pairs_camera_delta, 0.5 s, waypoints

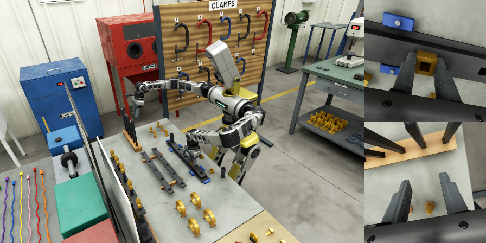R -341 -54 1673, -25 90 36, -52 -44 74, 40. L 66 253 1426, 4 85 53, -51 -44 74, 25. Base. Camera 1019, -4 -84 -53

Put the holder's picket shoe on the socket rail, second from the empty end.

R: position x=+0 y=+0 z=+0 | L: position x=+1 y=+0 z=+0 grip=+25 | base forward=+0 left=+0 turn_left=+0.0
